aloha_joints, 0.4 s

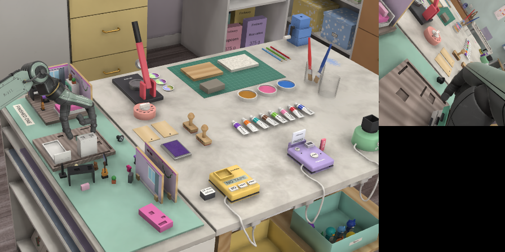R joints -35 0 100 -27 -69 19, 523 202 843, 8 -26 -96, 97 23 2, 39, tips 19 16 149, 19 96 150, 8 53 90, -13 49 79. Torso joints 741. Camera 251 -1519 1951, 30 79 -53, 95 -32 5
[-0.608, -0.008, 1.745, -0.475, -1.202, 0.331, 0.34, 0.019, 0.016, 0.149, 0.019, 0.096, 0.150, 0.008, 0.053, 0.090, -0.013, 0.049, 0.079, 0.741]

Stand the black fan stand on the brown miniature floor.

[-0.616, -0.009, 1.741, -0.507, -1.204, 0.381, 0.18, 0.020, 0.030, 0.149, 0.020, 0.082, 0.150, 0.008, 0.053, 0.090, -0.013, 0.049, 0.079, 0.741]
